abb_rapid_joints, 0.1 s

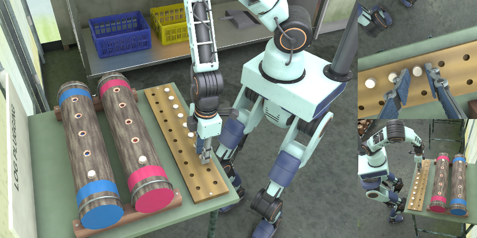R joints -126 -47 -123 135 -73 40 83, 365 -26 42, 1 0 -100, 40 91 0, 32. Torso joints 358. Base. Camera 893 420 887, -49 -51 -71, -72 69 0
MoveAbsJ [-125.6,-47.4,-123.2,134.8,-72.9,40.3,83.2], vmax, fine, tool0;
g_MoveTo 32.3;
Set_torso [358.1];
Set_base [0.0,0.0,0.0];

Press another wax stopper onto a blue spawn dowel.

MoveAbsJ [-125.9,-47.6,-123.6,134.9,-73.6,40.0,83.7], vmax, fine, tool0;
